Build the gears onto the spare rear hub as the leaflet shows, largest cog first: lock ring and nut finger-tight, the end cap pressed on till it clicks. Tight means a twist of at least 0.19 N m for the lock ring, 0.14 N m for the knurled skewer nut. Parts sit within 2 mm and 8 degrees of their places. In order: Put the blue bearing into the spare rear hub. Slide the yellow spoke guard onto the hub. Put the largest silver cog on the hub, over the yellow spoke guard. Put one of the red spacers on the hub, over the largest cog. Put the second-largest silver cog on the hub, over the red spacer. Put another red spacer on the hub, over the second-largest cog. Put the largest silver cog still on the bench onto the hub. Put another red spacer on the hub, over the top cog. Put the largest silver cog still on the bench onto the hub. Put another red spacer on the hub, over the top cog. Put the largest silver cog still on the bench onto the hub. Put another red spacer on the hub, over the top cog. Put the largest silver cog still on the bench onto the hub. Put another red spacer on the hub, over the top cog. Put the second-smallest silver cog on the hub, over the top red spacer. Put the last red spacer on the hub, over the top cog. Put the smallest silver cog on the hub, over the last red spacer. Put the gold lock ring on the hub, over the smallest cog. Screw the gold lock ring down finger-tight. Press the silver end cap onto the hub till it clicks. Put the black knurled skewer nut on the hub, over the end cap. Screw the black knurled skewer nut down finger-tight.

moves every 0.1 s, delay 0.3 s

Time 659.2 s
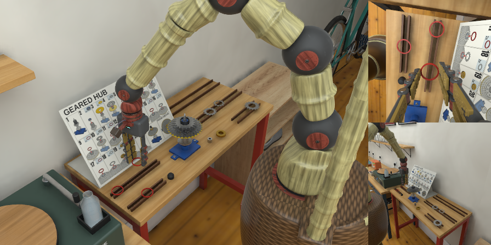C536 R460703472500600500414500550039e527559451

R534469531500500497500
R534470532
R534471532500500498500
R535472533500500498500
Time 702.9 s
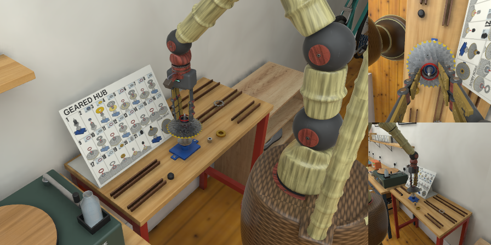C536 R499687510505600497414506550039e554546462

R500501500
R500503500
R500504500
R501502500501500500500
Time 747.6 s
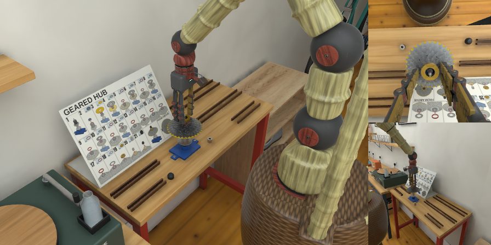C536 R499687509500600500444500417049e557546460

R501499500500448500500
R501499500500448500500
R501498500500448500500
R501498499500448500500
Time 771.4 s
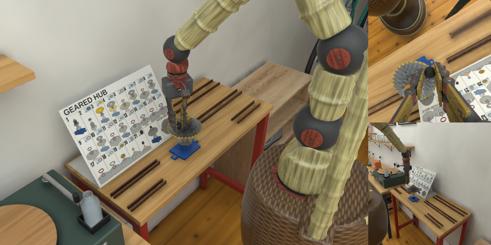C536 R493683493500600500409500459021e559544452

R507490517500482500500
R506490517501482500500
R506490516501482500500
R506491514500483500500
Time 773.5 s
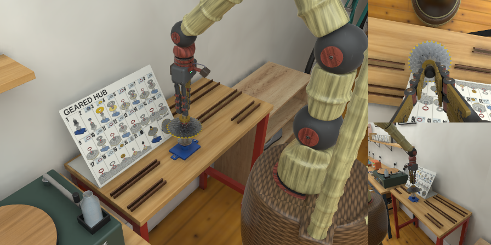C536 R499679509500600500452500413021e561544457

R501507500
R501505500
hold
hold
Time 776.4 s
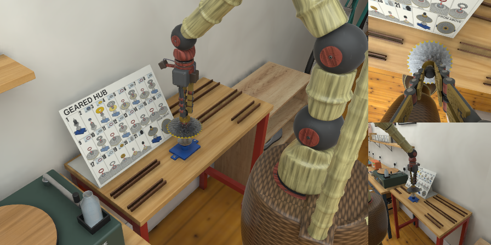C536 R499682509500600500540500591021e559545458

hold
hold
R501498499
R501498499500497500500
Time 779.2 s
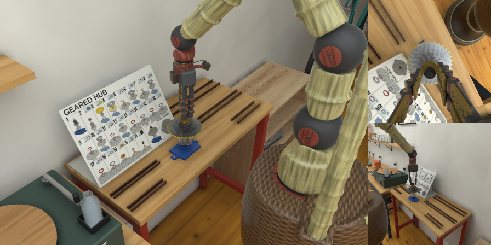C536 R499682509500600500547500412033e559545458

R501499500500446500500
R501498500500446500500
R501498499499447500500
R501498499499450500500
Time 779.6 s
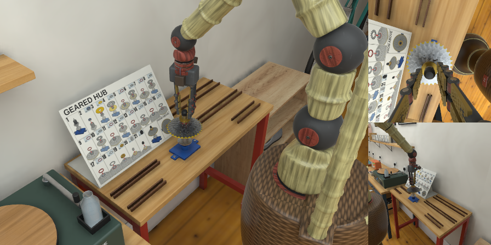C536 R499682509500600501596500473033e559545458

R501499500500469500500
R501499500500489500500
hold
hold
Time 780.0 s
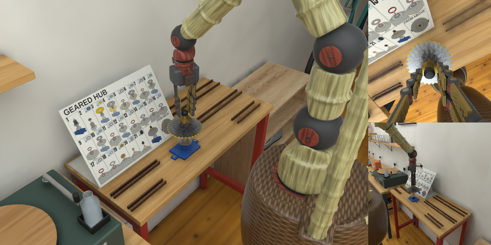C536 R499682509501600500589500545033e559545458

R501498499500500501468
hold
hold
R501499500
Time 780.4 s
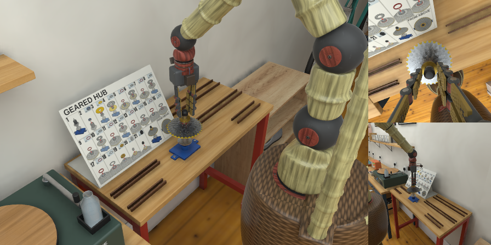C536 R499682509501600500587500549033e559545458

hold
hold
hold
hold
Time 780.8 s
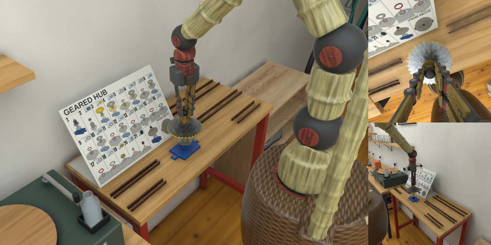C536 R499682509500600500587500549023e559545458

R502499501501504499500
R502499501501523499500
R502499501500543500500
R502499501500552500500
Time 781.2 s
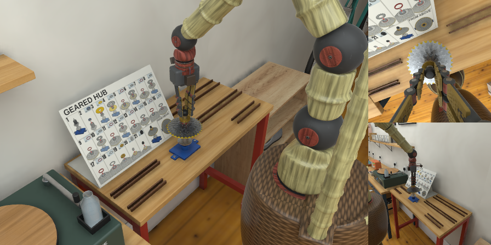C536 R499682509500600500588500548022e559545458

R502499500501554499500
R502499500500554499500
R502498500500554500500
R502498500500554499500
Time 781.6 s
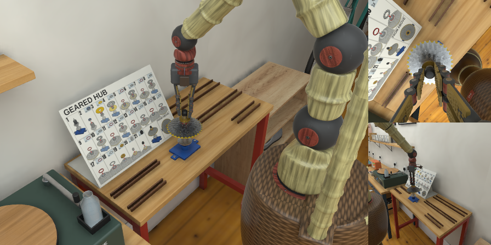C536 R499682509499600500599501488021e560545458

R502498500500554499500
R502498500500554500500
R502498500500554500500
R502498500499554500500
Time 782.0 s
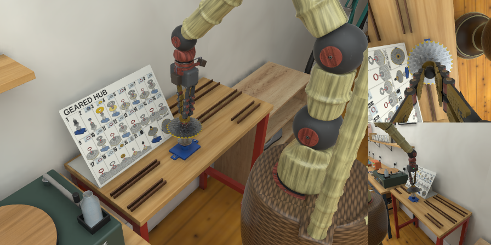C536 R499682509500600501560501420021e560545458

R502498500499554500500
R502498499500554500500
R501498499500554500500
R501498499500554500500
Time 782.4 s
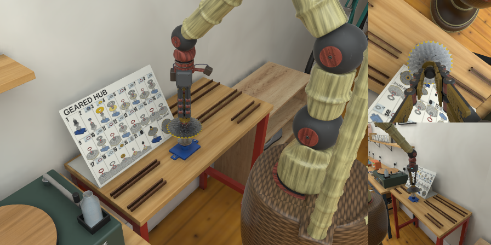C536 R499682509500600500484500401021e560545458

R501498499500554500500
R501498499500554500500
R501498500500554501500
R501498500500554501500
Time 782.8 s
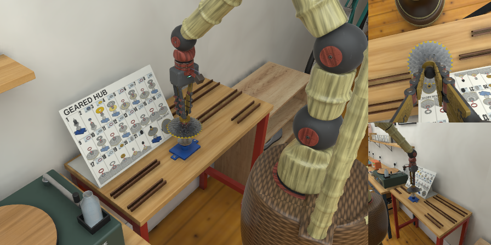C536 R499682509500600501418501443021e559545458

R501498500500554500500
R501498500500554500500
R501498500501554500500
R501498500501554500500
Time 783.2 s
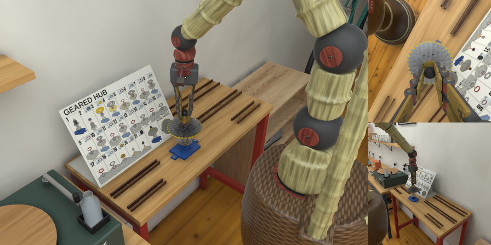C536 R499682509500600500402500521021e559545458

R501498500501554500500
R501498500501554500500
R501498500501553500500
R501498500501553500500
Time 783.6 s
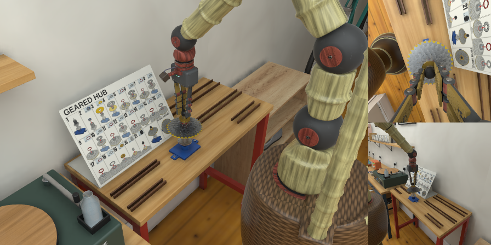C536 R499682509500600500447500585021e559545458

R501498501501550500500
R501498501501532500500
hold
hold
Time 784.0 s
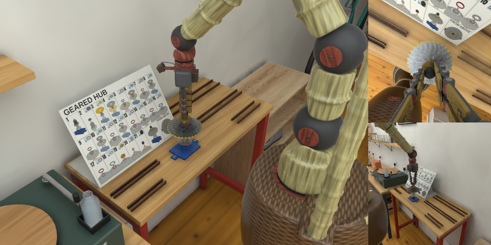C536 R499682509500600500524500597021e559545458

R501498501500500500500
hold
hold
R501498501501499500515
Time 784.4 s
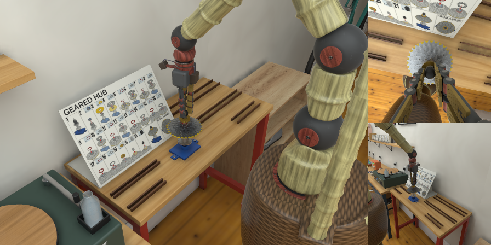C536 R499682509500600500542500591021e559545458

R501498501501499500511
hold
hold
hold
hold
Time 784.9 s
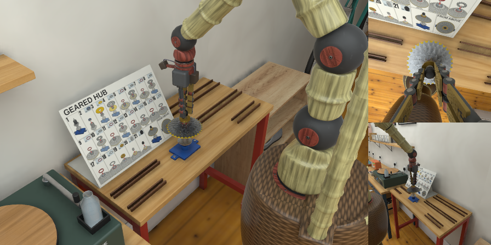C536 R499682509500600500542500591022e559545458

R501499499500496500500
R501498499500478500500
R501498499500458500500
R501498499500448500500
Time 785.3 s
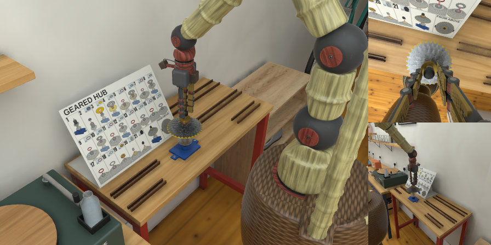C536 R499682510500600500542500591033e559545458

R501499500500446500500
R501499500500446500500
R502499500500446500500
R502498499500446500500
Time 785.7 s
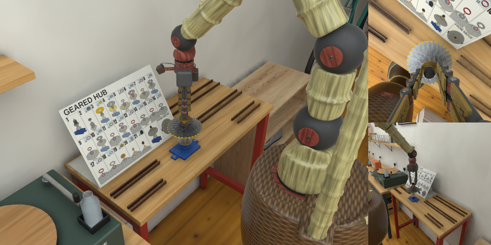C536 R499682509500600501491499600033e560545458

R501498499499446500500
R500499500500446500500
R501499500500446500500
R501499499500446499500
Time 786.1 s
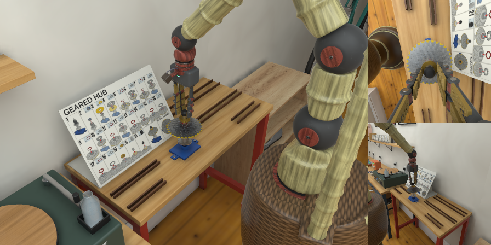C536 R499682509500600501422499562033e560545458

R501498500500447500500
R501498500500447500500
R501498500500446500500
R501499499500446500500
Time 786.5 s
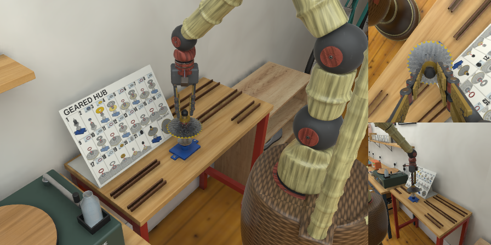C536 R499682509500600500401500486033e559545458

R501499500500446500500
R501499500500446500500
R501498500500446500500
R501498499500446500500
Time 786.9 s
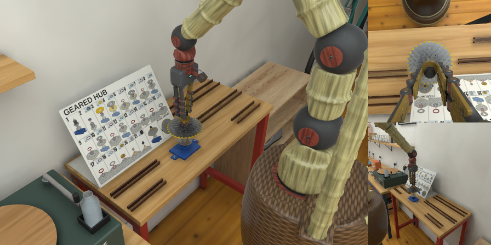C536 R499682509500600500442500419033e560545458

R501498499500446500500
R501499499500446500500
R501499500500447500500
R501499500500447500500
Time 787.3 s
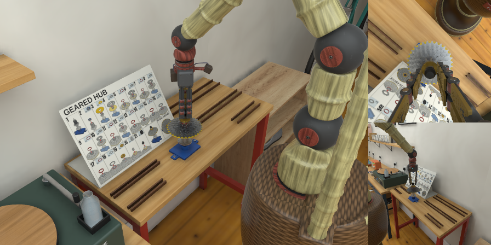C536 R499682509500600500519500402033e560545458

R501498500500446500500
R501498499500446500500
R501498499500446500500
R501499499500446500500
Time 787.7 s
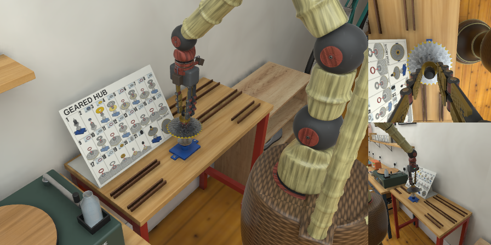C536 R499682509500600500584500445033e559545458

R501499500500450500500
R501499500500469500500
R501498500500489500500
hold
